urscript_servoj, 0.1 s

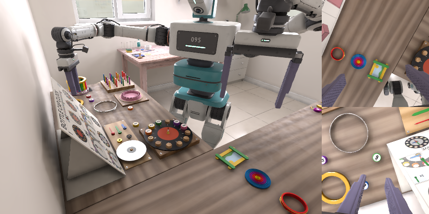R joints 104 60 -104 71 -82 91 -113, 515 -465 160, -1 1 -100, 84 54 0, 41. L joints 127 40 -114 73 -64 100 -146, 520 301 316, 0 0 -100, 9 -100 0, 128. Torso joints 309. Base. Camera 1030 315 537, -76 -43 -49, -50 87 1
servoj([1.8222, 1.0469, -1.8165, 1.2323, -1.4303, 1.5903, -1.9722]) # right
rq_move(174) # right
servoj([2.2133, 0.7000, -1.9836, 1.2679, -1.1220, 1.7399, -2.5486]) # left
rq_move(0) # left
set_torso([0.309])
set_base([0.000, 0.000, 0.0000])

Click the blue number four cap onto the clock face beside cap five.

servoj([1.7435, 1.0206, -1.8114, 1.0252, -1.4433, 1.5410, -2.2869]) # right
servoj([2.2129, 0.6989, -1.9837, 1.2664, -1.1218, 1.7405, -2.5491]) # left
set_base([0.000, 0.000, -0.0003])
